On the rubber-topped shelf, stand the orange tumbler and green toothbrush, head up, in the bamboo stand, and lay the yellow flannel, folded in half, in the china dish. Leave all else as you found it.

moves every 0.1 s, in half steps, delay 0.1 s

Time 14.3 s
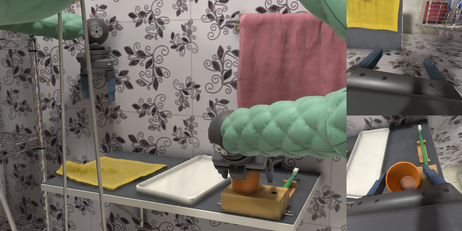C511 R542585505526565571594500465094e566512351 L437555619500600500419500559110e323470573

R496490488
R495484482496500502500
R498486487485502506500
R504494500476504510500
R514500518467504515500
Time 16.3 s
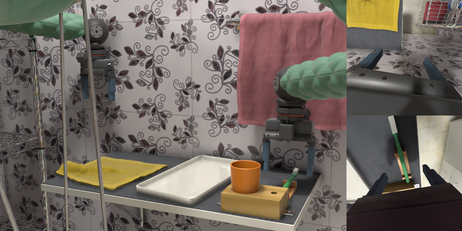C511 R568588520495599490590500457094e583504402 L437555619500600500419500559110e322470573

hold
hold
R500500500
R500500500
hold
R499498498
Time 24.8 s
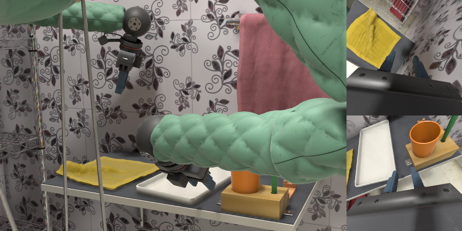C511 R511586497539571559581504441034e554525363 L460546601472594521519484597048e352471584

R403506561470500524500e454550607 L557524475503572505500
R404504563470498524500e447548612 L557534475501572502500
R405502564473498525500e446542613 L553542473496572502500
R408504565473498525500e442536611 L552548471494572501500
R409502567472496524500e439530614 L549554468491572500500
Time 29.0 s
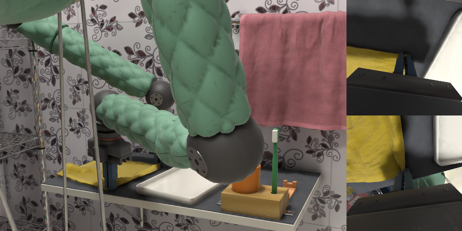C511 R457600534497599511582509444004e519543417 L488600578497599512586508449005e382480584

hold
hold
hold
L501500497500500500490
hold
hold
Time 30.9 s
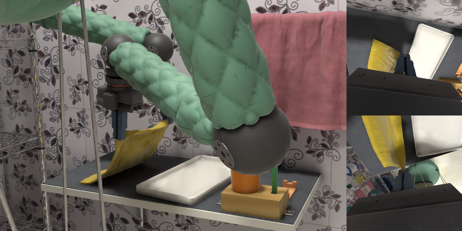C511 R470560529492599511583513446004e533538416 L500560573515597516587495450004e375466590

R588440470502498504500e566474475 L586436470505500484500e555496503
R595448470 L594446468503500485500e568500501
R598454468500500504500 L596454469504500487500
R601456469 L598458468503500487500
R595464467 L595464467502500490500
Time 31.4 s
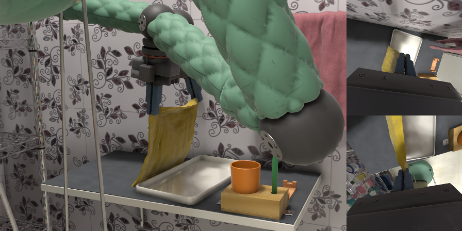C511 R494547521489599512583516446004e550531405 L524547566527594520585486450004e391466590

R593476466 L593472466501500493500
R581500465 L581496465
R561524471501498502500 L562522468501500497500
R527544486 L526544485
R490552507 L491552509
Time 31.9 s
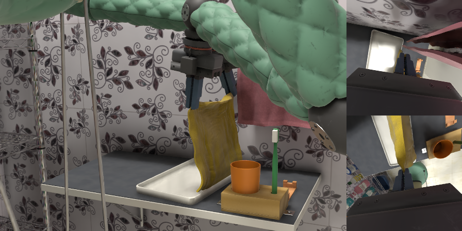C511 R513548514488599512583516447004e559526392 L542547559529593520585484450004e408471586

R462558526 L463558528
R449562537 L449562537
R444570540 L442568541
R440574540502500499500 L440576542
R438572541 L440574540
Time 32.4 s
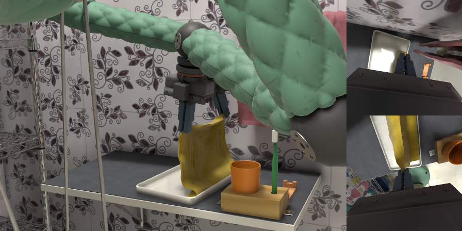C511 R501567523489599512583516447004e549532399 L531566568530593520585484450004e397476585

R432572544e450524552 L434572543e453514497
R429564545e450520557 L429562545
R424554548 L424552550
R422538549 L422538549
R422528549 L422530549
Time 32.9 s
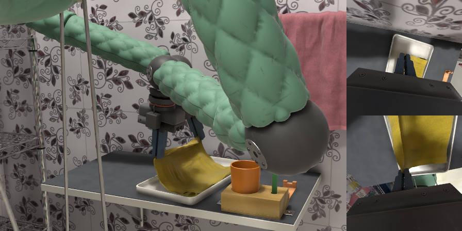C511 R482583535489599512583516447004e535538412 L512582580530593520585484450004e382478585

R433520541 L433520541
R453512526 L454512528
R477504512 L479504511
L494500501
hold
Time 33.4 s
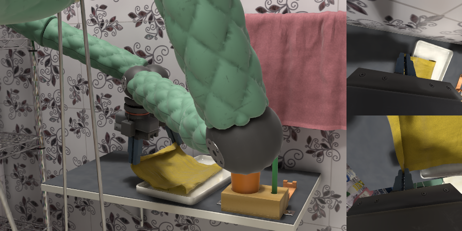C511 R472586542489599512583516447004e527540419 L501586588530593520585483450004e373476585

hold
hold
hold
R497496499
R497496499 L499498498
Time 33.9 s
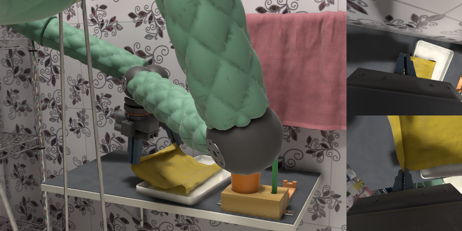C511 R471586542489599512583516447004e527540419 L501586588530593520585484450004e373476585

hold
hold
hold
R509482491500500500500 L511480490499500498500
R520462483499500498500 L520462483498500496500
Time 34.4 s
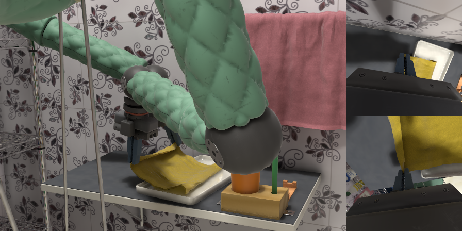C511 R472585542489599512583516447004e527540419 L502585587530593520585483450004e373476585

R536440473498500496500 L536438473499502494500
R543426466495500496500e543484500 L545424466498502492500
R551418463494500492500 L552414462498504492500
R552416462494500492500 L551416460497504490500
R555418458493500490500 L554418457496504488500
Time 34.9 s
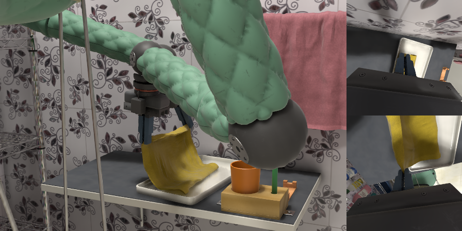C511 R483567534494599509584510446004e537536416 L513567579536591518583478448004e376472588

R555420458493500490500 L554420457496504488500
R559422456493500490500 L558422455496504488500
R559428456493500490500e566462502 L558428455495504489500
R562436455495500489500e599438505 L562434455495504491500
R562446455495500491500e615422504 L564444454498504492500
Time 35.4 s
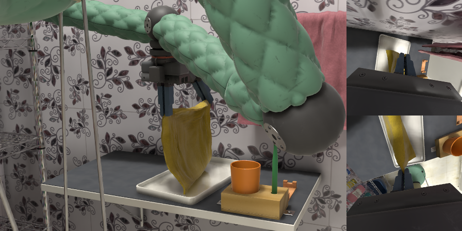C511 R500547522504600503584499446004e554527414 L530547567545588513578468446004e384469589

R561466457495500496500e610422495 L559466456499502494500
R556480460496500497500e601420491 L555478458
R547488465e580430486 L547488465498500496500
R537492472e552452482 L537492472
R520496483 L519496484
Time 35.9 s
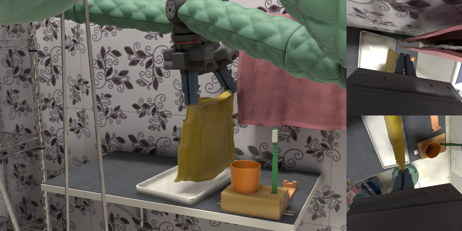C511 R512543514505600502584497446004e577510410 L542543559547587512577466446004e397471588

hold
hold
hold
R498498501499502498500
hold
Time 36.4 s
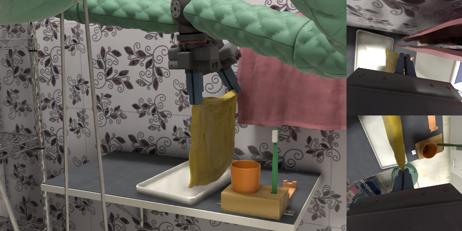C511 R513543514505600502584497445004e577509409 L542543558547587512577466446004e398471588

R499498498499500498500
hold
hold
hold
hold
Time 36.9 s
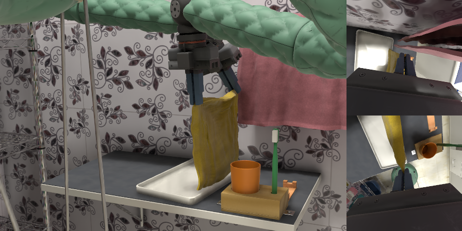C511 R513543514506600501584496445004e577509409 L542543558547587512577466446004e398471588

hold
hold
hold
hold
hold
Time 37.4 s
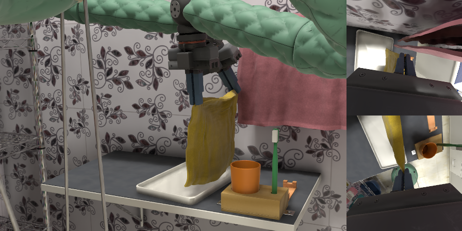C511 R513543514506600501584496445004e577509409 L542543558547587512577466446004e397471588

hold
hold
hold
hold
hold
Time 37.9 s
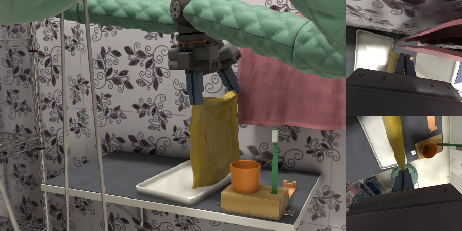C511 R513543514506600501584496445004e577509409 L542543558547587512577466446004e397471588

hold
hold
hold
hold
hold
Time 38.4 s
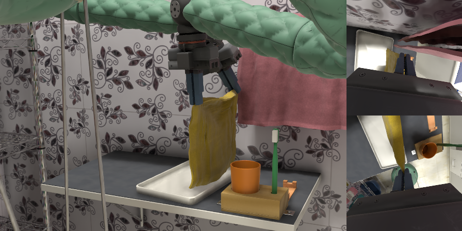C511 R513543514506600501584496445004e577509409 L542543558547587512577466446004e397471588

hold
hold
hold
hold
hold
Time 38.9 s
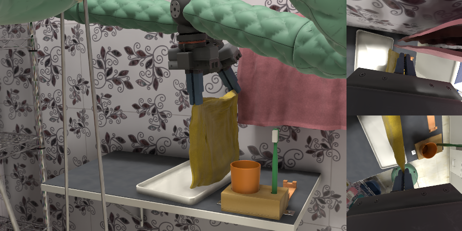C511 R513543514506600501584496445004e577509409 L542543558547587512577466446004e397471588

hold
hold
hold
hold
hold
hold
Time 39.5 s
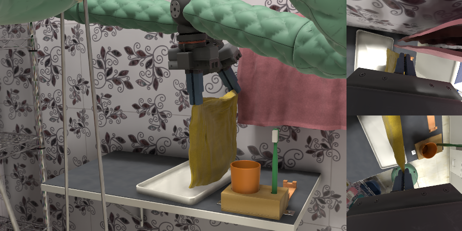C511 R513543514506600501584496445004e577509409 L542543558547587512577466446004e397471588

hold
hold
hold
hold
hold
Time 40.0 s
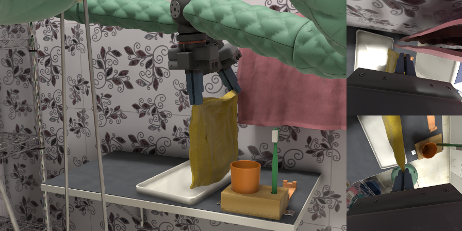C511 R513543514506600501584496445004e577509409 L542543558547587512577466446004e397471588

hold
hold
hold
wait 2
R496500500 L497498499
R486508507500500500500 L486508507500500500500
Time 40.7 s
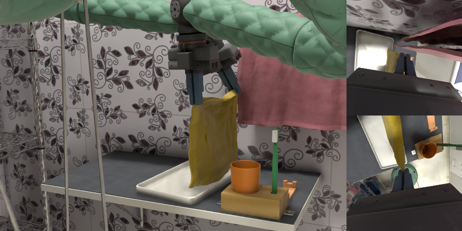C511 R513543514506600501584496445004e577510409 L542543558547587512577466446004e397471588

R472518516 L472520516501500502500
R462530526501500502500 L462530526501500502500
R454540533504500503500 L454538533502498504500
R450548534504500503500 L448550535503498505500
R447556536505500504500 L448556534505498506500
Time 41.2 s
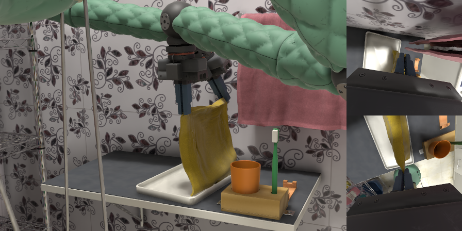C511 R503552521503600503584499445004e570515415 L533552565544589514579469447004e390472588

R448566534503500505500 L448566534505496506500
R450572530505500504500e460526523 L451572532504496507500e486514494
R448576531505498506500e460524523 L449578533504496507500
R449572533505498506500e458526524 L449572533504498507500
R443566534505500504500e451528532 L443566534504498507500
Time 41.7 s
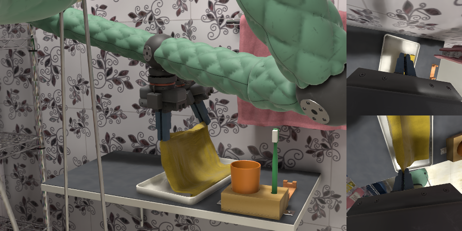C511 R490571530498600506584505446004e558523420 L520571575538591518582476448004e383476586

R438560536505500504500e448526538 L438560536504498507500
R435550540 L433550541
R437540539 L437540539502498504500
R448530531 L449530533
R464520521 L464522521
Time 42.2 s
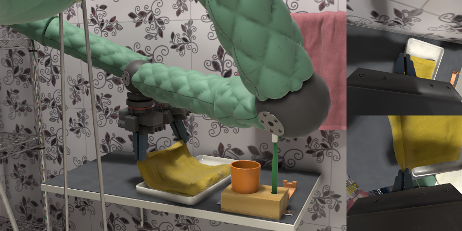C511 R474585540496600507584507446004e544529430 L504585585535592520583480449004e373477585

R482508509 L482508509
R496500500501500502500
L501496497
hold
hold
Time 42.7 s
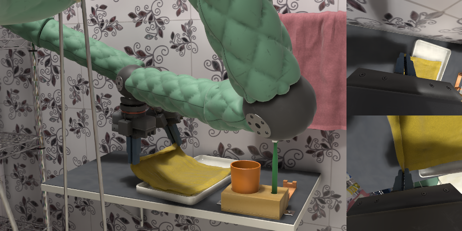C511 R472586542496600508584508446004e542530431 L502586587534592521583480449004e371477585

hold
hold
R517496485 L517496485501500502500
R538496469 L538494469
R563496452497500499500e548484462 L565494451501502506500
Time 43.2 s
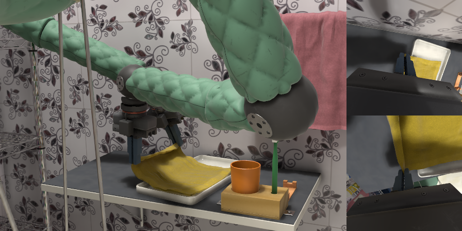C511 R475586539496600507584507446004e545529428 L505586584534592520583480448004e374478585

R578494442e555480454 L579494439500504509500
R583496439495502498500e555478449 L586496436500504509500
R579502439494502496500e549480450 L581502438500504509500
R572510447494502496500e541482457 L573510445500504509500
R564520454494500496500e533484463 L563520452500506509500
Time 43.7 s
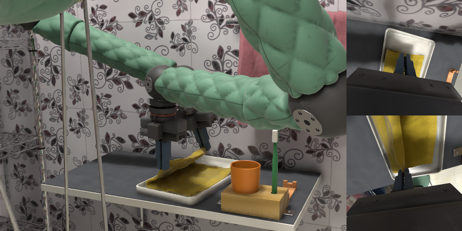C511 R495587525498600503583504445004e559524414 L525587569528594519583486446004e397483582

R556532460494500496500e525488469 L555530458502506508500
R548538466495502498500e517492476 L548536466502504508500
R539536471496502497500 L537534472501502506500
R531530477 L531528477500502504500
R516516487499500498500 L515516486
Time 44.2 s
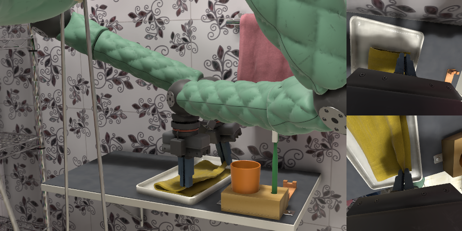C511 R507596516500600500583500444004e564522405 L538596561523596518582491443004e413488575

R504504495 L504504494
hold
hold
hold
hold
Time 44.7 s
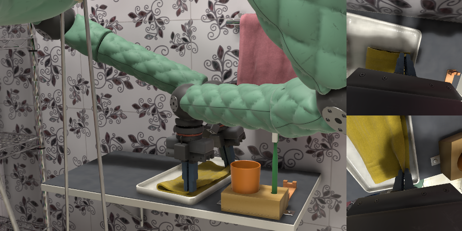C511 R508597516500600499583500444004e564522405 L539597560523596518581491443004e415489574

hold
L496498502
hold
hold
hold
R499498498499500498532 L499496498500500500532
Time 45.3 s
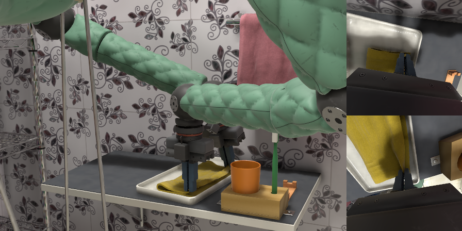C511 R508597516500600499583500444004e564522405 L538597561523596518581491443004e414489575

hold
L497498499
R497496499500500500500 L497498499
hold
R499498498
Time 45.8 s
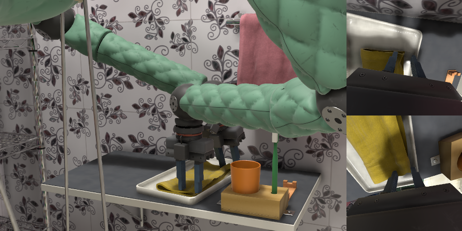C511 R508597516500600499583500444036e564522405 L538597561523596518581491443036e414489575

R499490498 L497488499
R498472496 L496472497
R495448494 L495448494
R489426488 L491426487
R481416481e517484503 L485414479
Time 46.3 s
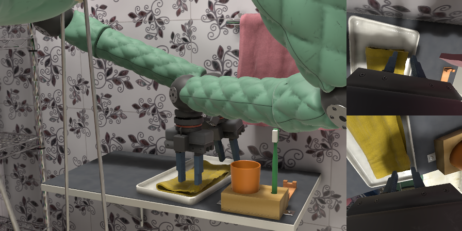C511 R507585514500600499583500444036e566520404 L537585559523596518582491443036e412485578

R476416472e518484500 L476414472
R477428469 L475428465
R480452474 L479452472
R485472483 L486472482
hold
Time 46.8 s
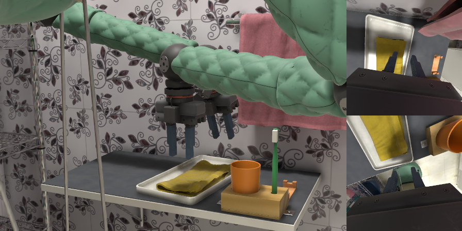C511 R502572508500600499583500444036e569518402 L533572553523596518581491443036e407479582

hold
R499498498
hold
hold
L496496497
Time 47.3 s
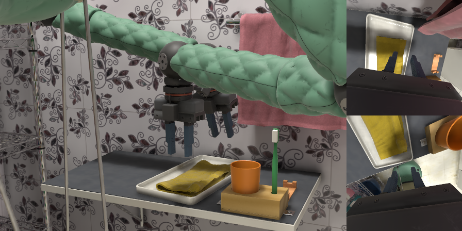C511 R502572508500600499583499444036e569518401 L533572553523596518581491443036e407479582

hold
hold
hold
hold
hold
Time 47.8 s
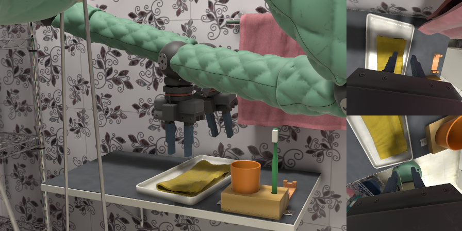C511 R502572508500600499583499444036e569518401 L532572553523596518581491443036e407479582

hold
hold
hold
hold
hold
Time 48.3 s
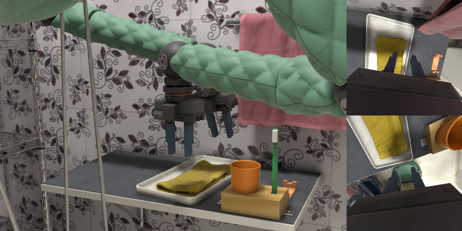C511 R502572508500600499583499444036e569518401 L532572553523596518581491443036e407479582

done
